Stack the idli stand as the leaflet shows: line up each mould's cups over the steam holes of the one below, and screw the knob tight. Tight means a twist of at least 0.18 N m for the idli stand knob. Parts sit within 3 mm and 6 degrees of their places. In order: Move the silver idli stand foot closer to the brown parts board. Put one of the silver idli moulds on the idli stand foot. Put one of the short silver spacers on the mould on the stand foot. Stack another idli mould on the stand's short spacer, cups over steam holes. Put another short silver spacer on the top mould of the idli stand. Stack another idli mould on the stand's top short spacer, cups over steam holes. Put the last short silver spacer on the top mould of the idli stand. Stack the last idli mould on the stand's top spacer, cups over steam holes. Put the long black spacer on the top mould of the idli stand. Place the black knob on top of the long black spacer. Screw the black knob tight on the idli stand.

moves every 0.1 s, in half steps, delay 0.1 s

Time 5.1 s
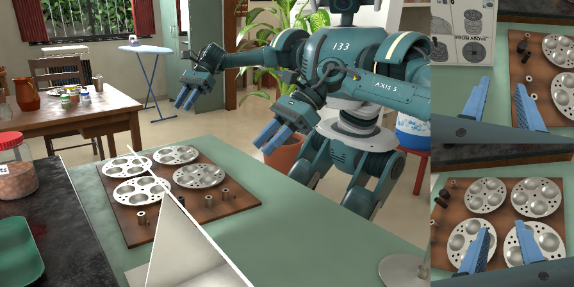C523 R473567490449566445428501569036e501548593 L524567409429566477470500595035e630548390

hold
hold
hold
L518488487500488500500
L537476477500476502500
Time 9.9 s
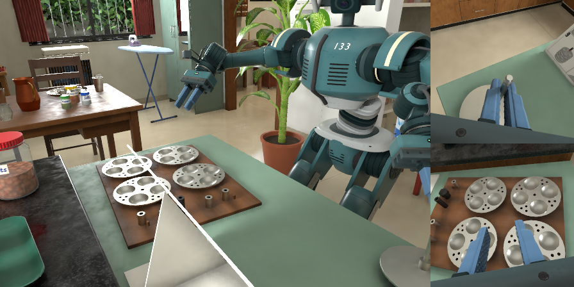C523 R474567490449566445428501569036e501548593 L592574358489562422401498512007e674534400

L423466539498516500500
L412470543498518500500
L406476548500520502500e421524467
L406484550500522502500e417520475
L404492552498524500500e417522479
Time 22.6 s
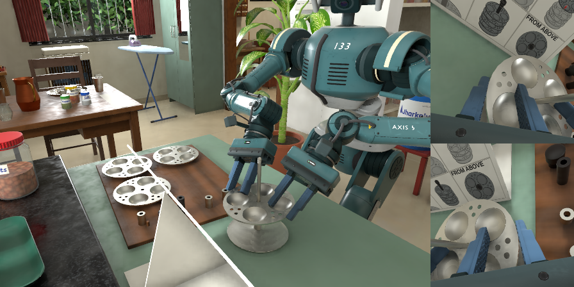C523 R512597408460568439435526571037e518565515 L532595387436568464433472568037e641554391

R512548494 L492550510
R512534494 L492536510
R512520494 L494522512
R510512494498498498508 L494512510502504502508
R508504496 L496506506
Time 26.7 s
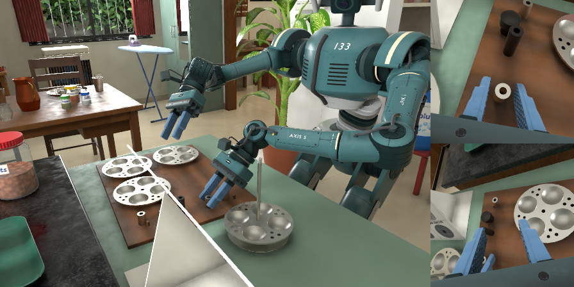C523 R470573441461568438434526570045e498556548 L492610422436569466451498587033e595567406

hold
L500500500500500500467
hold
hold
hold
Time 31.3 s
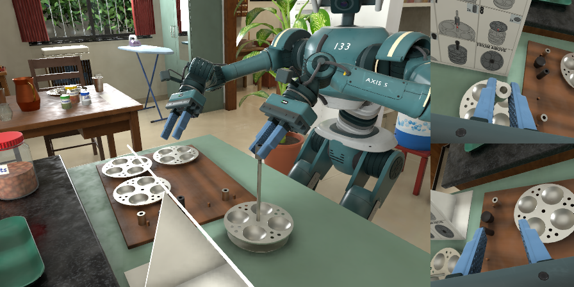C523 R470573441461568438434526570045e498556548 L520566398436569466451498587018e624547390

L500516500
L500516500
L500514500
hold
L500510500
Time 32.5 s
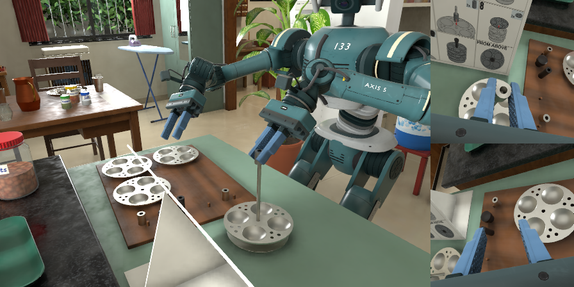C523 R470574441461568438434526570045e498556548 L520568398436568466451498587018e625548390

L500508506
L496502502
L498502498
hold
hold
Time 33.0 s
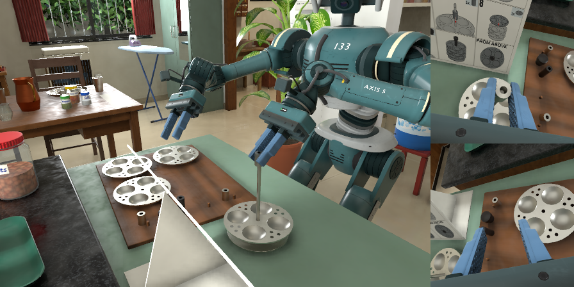C523 R470573441461568438434526570045e498556548 L520570398436569466451498587018e625548390

L498500498
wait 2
L500516500
L500534500
L500558500
L500572500
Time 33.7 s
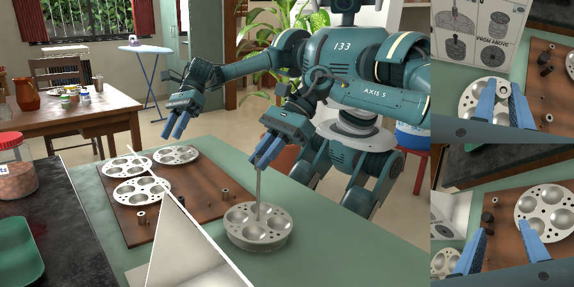C523 R470573441461568438434526570045e498556548 L520573398436569466451498587018e625550390

L500582500
L500582500
L500582500
L500578500
L500560500
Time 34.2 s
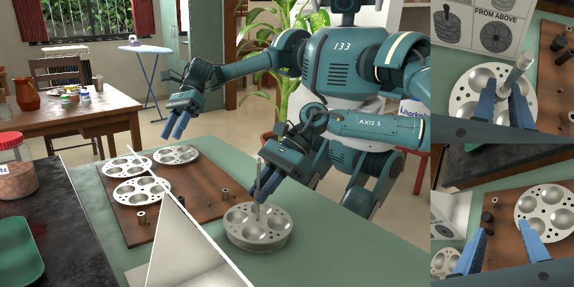C523 R470573441461568438434526570045e498556548 L520594398436569466451498587018e627557392

L502540500
L502522500
L500514500500500500517
L500508500
hold
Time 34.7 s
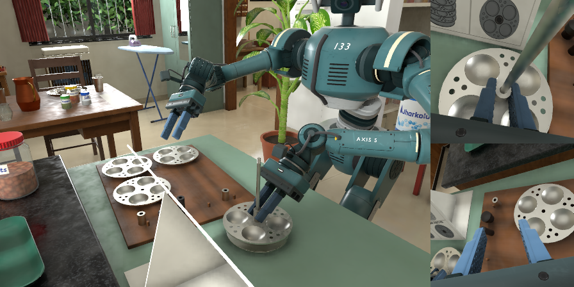C523 R470573441461568438434526570045e498556548 L520604398436569466451498587018e627561393

hold
hold
hold
L510490506
L523480513
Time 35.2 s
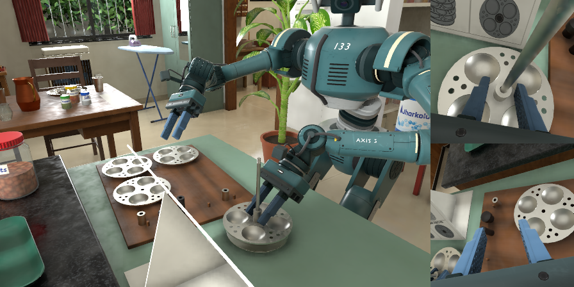C523 R470573441461568438434526570045e498556548 L520605398436569466451498587035e627562393

L537470521
R498502504500500500490 L541466528
R497508524500504500500 L528466547502502500500
R492516548500508500500 L505472566502504500500
R489522570500512500500 L477476581502506502500
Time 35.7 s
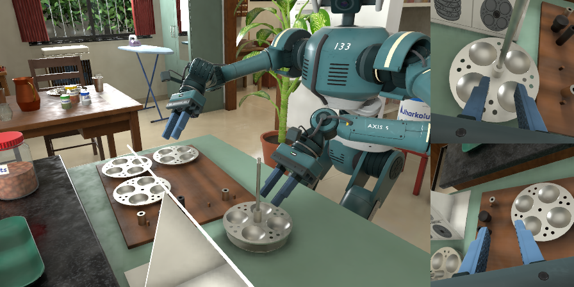C523 R470575445460568439435526571035e498556550 L528597407436569467452498588035e633559392

R487522581500516500500 L457480588504508502500e426512511
R489520584500518500500 L443484588506508502500
R489516582500518500500 L435488583506510502500
R489518580500518498500 L429492579506510502500
R491518578500518498500 L425494575506512502500
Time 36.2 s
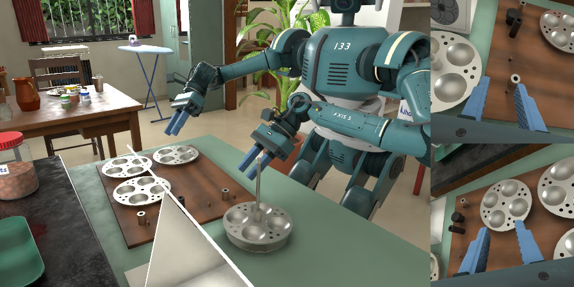C523 R467580466451568445447527580035e498560568 L515592430432569475459493591035e614562396

R491518578502520500500 L423498575506512502500
R491520576502520500500 L423500575506514504500
R491522574500520500500 L421504573508514504500
R493522572500520500500 L421508571508516502500
R493526572500522500500 L421510573510516502500
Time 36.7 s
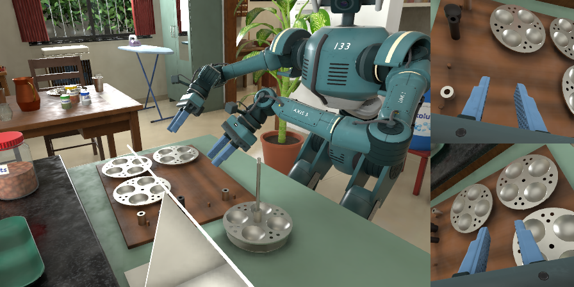C523 R465585487442568455462527589035e501561584 L494592450429569488470486594035e592565407

R493530570500522500500 L423512573510516504500
R495534568500524500500 L423516573510518504500
R497536568502524500500 L425518573510520502500
R497544566502526500500 L427524575512520502500
R498548564500528500500 L433528573512520502500
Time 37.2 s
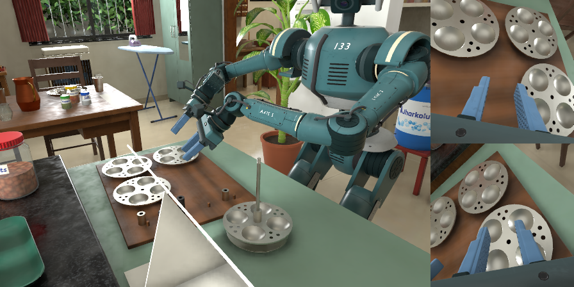C523 R463593506433567468482527595035e507561597 L474596470428569506486477596035e577565421

R500546550500524500500 L446528560510516502500
R501536536500518500500 L464522545508512502500
R501520520500510500500 L481514525506508502500
R500508506
hold
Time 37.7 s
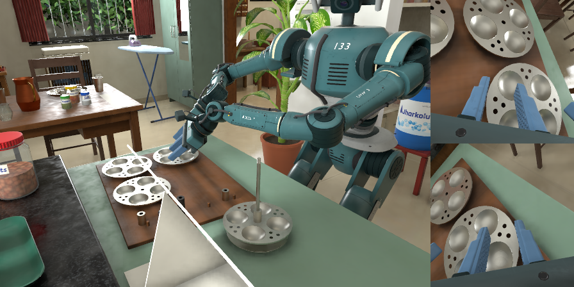C523 R463603516429567479498527596035e510563602 L463602483428567519497470595035e569566434

hold
R500516498 L500518502
R500530496 L500532504
R500534496 L500534504
R500526498 L500526502
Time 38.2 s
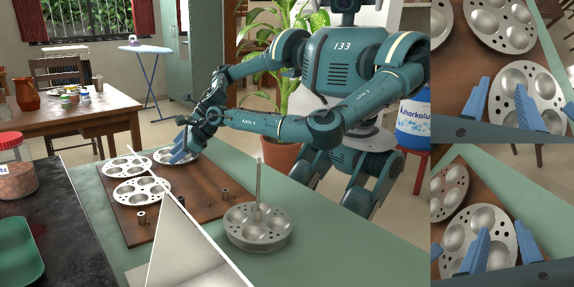C523 R463607515429567479498527596035e511565602 L463606483428567519498470595035e569568435

R502514498 L502516502
R502506494 L500506504
R500502490 L500500508
R500500488 L498500512
R500500488 L501500514
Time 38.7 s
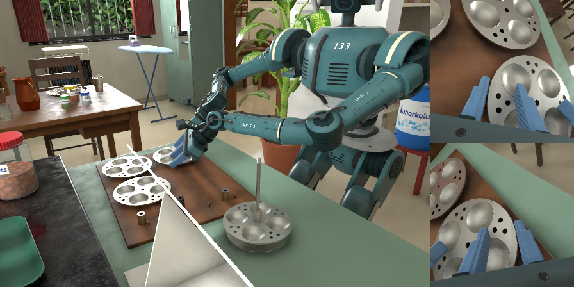C523 R463610514429567479498527596035e511567600 L463609484428567519497470595035e569569437

R501500486500500500500 L501500518
R501498486 L501498518500502500500
hold
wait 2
R504494488 L501496518
R504492488 L501492518
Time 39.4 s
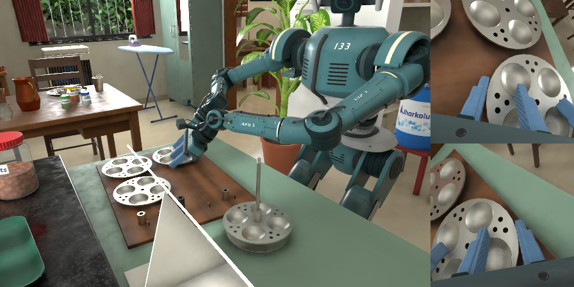C523 R463610513429568482500525597036e510568598 L463609484428568517496472596036e569569438

R504484488 L501484518
R504474488 L501476516
R504464488 L499466516
R505456484 L501458514504502500500
R509446470496490500500 L512448500504496500500
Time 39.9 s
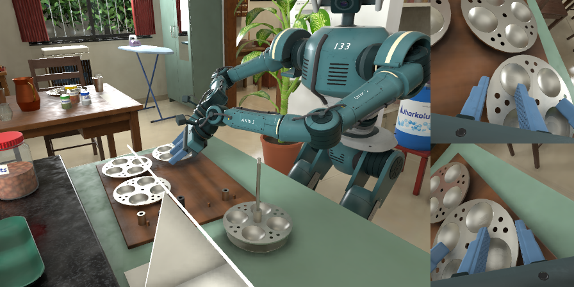C523 R463606513429568482500525597036e509566598 L463605484428568517496472596036e568567437

R516438449496482500500 L525438481504490502500
R525434429496478500500 L538434460502486502500
R533434417496476498500 L546434448502484500500
R538438408496474498500 L550438440504482500500
R540442404496474500500 L554444438504482502500
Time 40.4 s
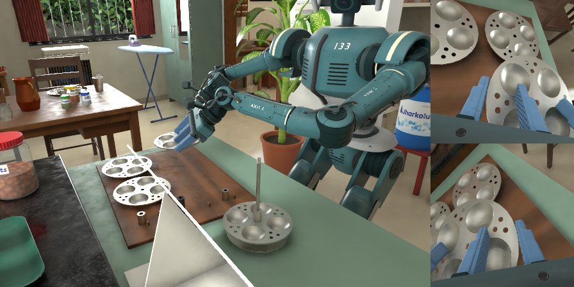C523 R467591502431568474489525596037e505564591 L471590474427568508485472595037e572563425

R542446402496474500500 L554446436504482502500
R544448400496472498500 L555448434504482500500
R544452398496472498500 L555450434502480500500
R546454396496472498500 L555454434502480502500
R548456396496472498500 L557456432504480502500e546492460
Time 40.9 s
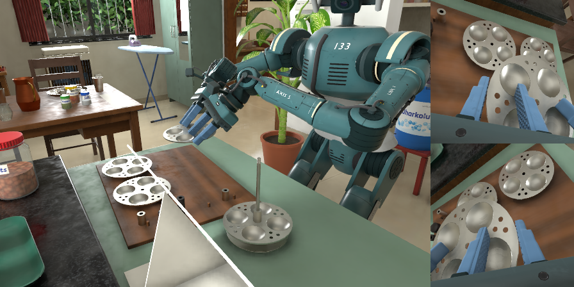C523 R476577479438568461470525592037e499562572 L486576452427568493466472590037e584558410

R552456394496470498500 L557456430504480502500
R552458392496470500500 L557460430502478502500
R554462392494470498500 L557460430502478502500
R556464392494468498500 L557464430504478502500
R556466392496468498500 L557466430504478502500
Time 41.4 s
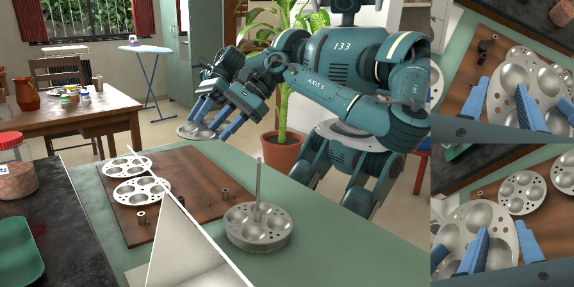C523 R486567454448568449451525583037e498557550 L502566430430567477447472580037e597555400

R558470390496468498500 L557470430502476502500
R560474390496468498500 L557474428502476502500
R562478390496468498500 L557478428502476502500
R562482392496468498500 L555482428502476502500
R564492391496466498500 L555492430502476502500
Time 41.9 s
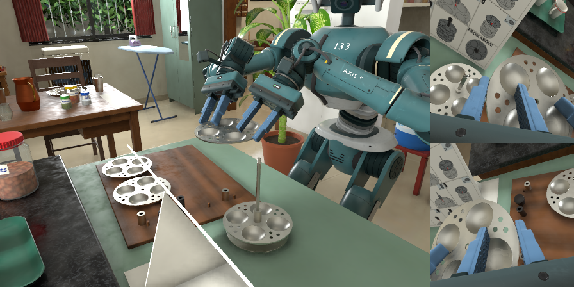C523 R497560428462569438432525569037e503551530 L519559408437568462430472565037e613551393

R564502395498468498500 L555502434502476502500
R557512414498472498500 L544512448500480502500
R546520438496476498500 L529520465500486504500
R533522465 L511522486502492504500
R523518483 L498518500502498502500
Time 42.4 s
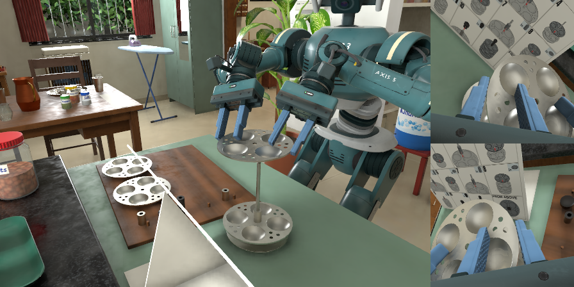C523 R507562405477569431419525552037e513548514 L533561391447568449418472549036e627550390

hold
L490502508
hold
hold
R522506495 L494506508500504504500
R524514497498496496500 L496514510500506504500
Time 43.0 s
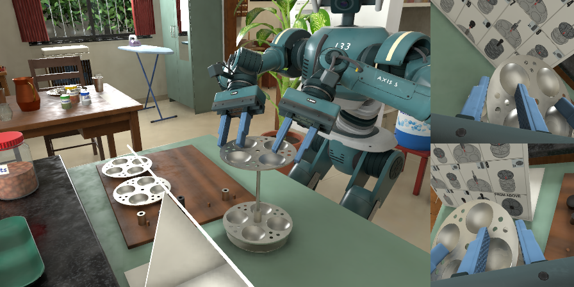C523 R508565404477568431418525551037e513549514 L534563390448568448416472547037e628551390

R524514497 L496514508
R520510495 L492510506
R518508493 L490508508
R518508493 L490510508
R518512493 L492512508
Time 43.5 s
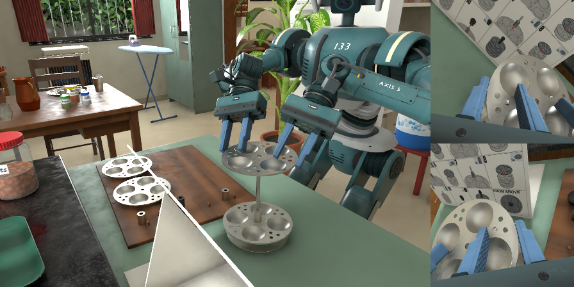C523 R509568404478568431418525552037e513551515 L534567390447568449417472548036e630552390

R518514493498496498500 L492514508
R518514495 L490514508
R518512495 L490512506
hold
hold
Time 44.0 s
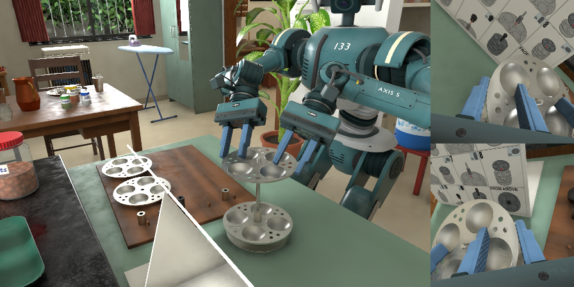C523 R509572405477568431418525552037e513553515 L534570390447568449417472548036e631553390

hold
R518514493 L492514508
R518532493 L492532508
R518546493 L490546506
R518554493 L490554506
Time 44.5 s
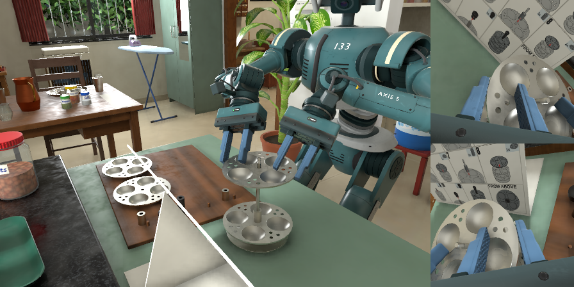C523 R509575405477568431418525552037e514555515 L534574390447568449417472548036e632554391

R518560493 L492558508
R518560493 L492560508
R518560495 L492560506
R518556495 L490558506
R518546493 L492546508
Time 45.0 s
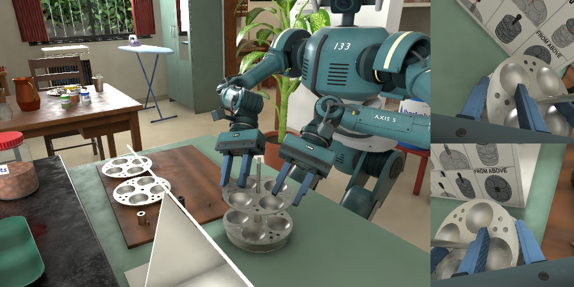C523 R509591405477568431418525552037e515563517 L534590390447568449417472548036e634559392

R518534493 L492534508
R518522493 L492520506
R516512493498496498509 L492512506502502502509
R512504496 L496506504
R504500502 L502502500
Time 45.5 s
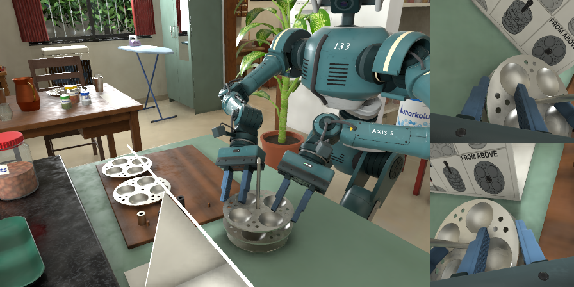C523 R510600404478568430418525551043e517567518 L534598390447568449417472548038e635562393

R492500506500498498500 L510500496
R488500506 L512500494
R490500504
L502500498
hold
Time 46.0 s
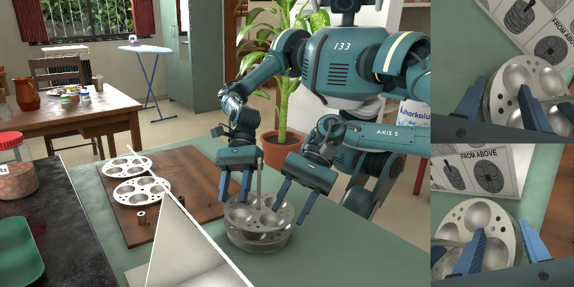C523 R509600405479568430417526550046e516567519 L536599389446568450418471549045e637562393

hold
R496476502 L504474498
R490450506 L508450498500502500488
R480440513 L513446516496510496500
R471450517 L512460540494518492500
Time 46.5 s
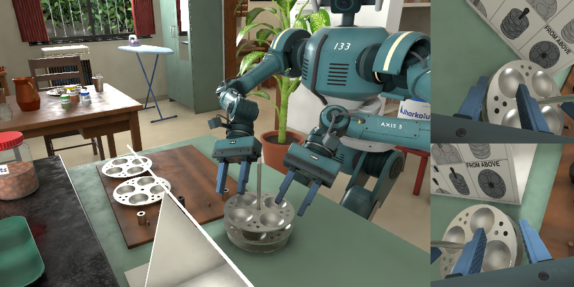C523 R507593406479568430417526550046e514564519 L537592389446567450418471550035e638559392

R455460522 L496470564494524492500
R447468526 L479478579494528490500
R443480528 L463488583492530490500
R445492526 L453498582490528492500
R449502524 L445508578492526492500
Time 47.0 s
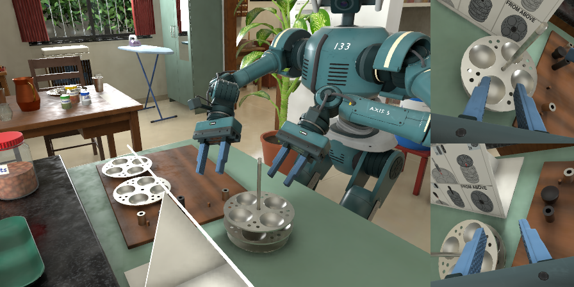C523 R495584413479568430418526550046e509560525 L533586408440569459431482570033e632559392

R451510522 L437514573492526492500
R453518522 L432522565490526494500
R455522522 L430528559490526494500
R459526522 L428534549492524494500
R465530521 L427540537492524496500
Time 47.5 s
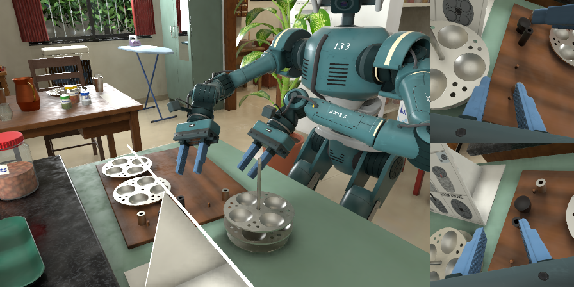C523 R482588419480568430417526550046e506560530 L515591426436569467449493586033e611564397

R475526517 L439538520492520498500
R484520513 L456532506494514498500
R494512506 L476518499
hold
hold
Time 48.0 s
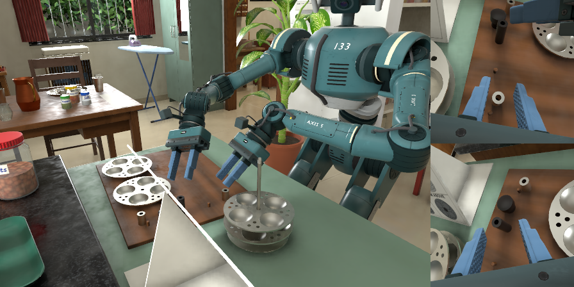C523 R477594422480568430417526550046e505563534 L503599430433569472460499592033e602567402

hold
hold
L500522500
L500542502500502500500
L500548502
L500538500
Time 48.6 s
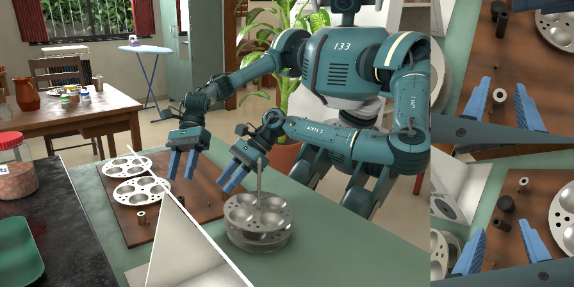C523 R477594422480568430417526550046e505563534 L503605430433569473461499592033e602569403

L502530500
L500520500
L500510500
hold
hold
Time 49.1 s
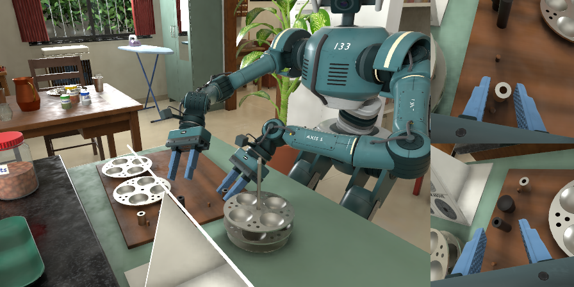C523 R477594422480568430417526550046e505563534 L503610430433569473461498592033e603571404

L500500500500500500467
hold
hold
hold
hold
hold
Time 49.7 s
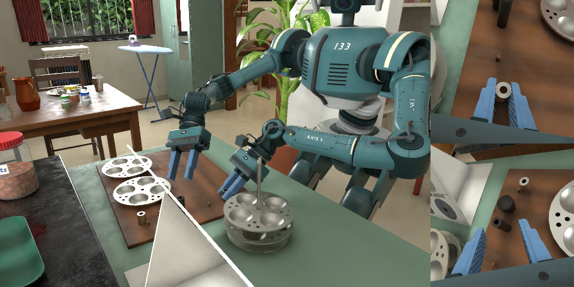C523 R477594422480568430417526550046e505563534 L503610430433569473461498592018e603571404

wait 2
L500490500
L500480500
L500466500
L502456500
L510442494
L522432487
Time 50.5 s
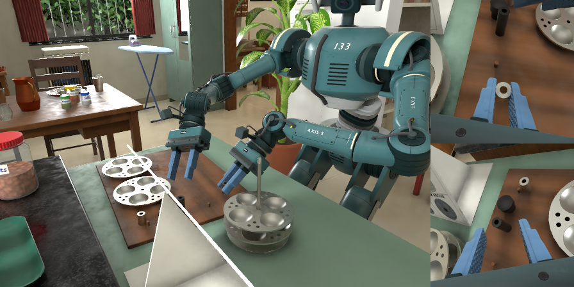C523 R477594422480568430417526550046e505563534 L503604430433569473461498592018e603569402

L533422479
L543416474
L549414470
L551418464
L552422456
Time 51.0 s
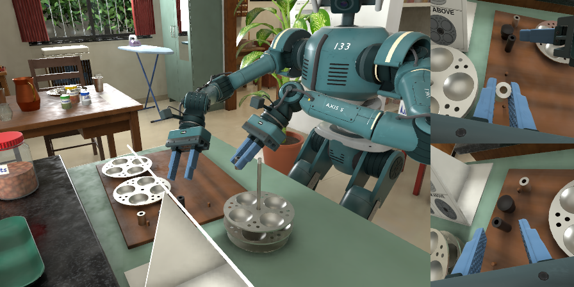C523 R477594422480568430417526550046e505563534 L513583425433569473461498592018e610558395

L550428446
L545438434
L539450426
L527468429
L516486441
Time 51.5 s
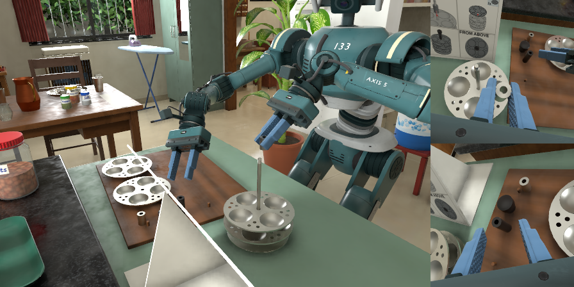C523 R477594422480568430417526550046e505563534 L525565409433569473461499592018e627548390

R498500500 L505496466
hold
L500500500500498500500
L500500500
L498500498
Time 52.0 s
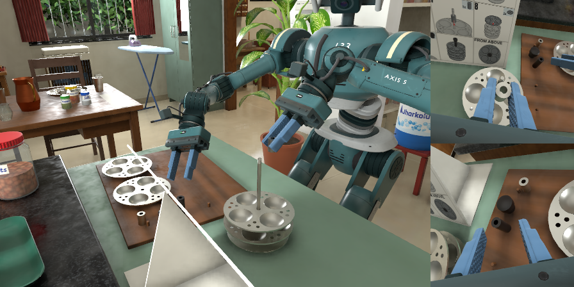C523 R477594422480568430417526550046e505563534 L527563401433569472461498592018e632547389

L484504493
L470506489
L468508489
L476506491
L486502493
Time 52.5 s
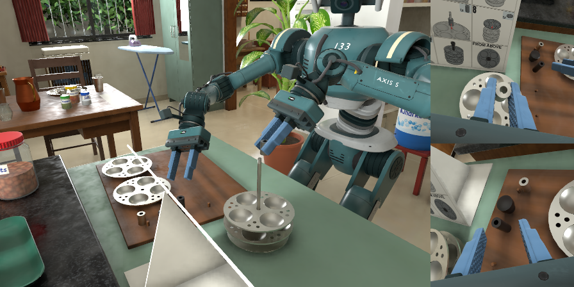C523 R477594422480568430417526550046e505563534 L522564399433569472460498592018e628548390

L494500496
L498504500
L500508500
L500510500
L500510500
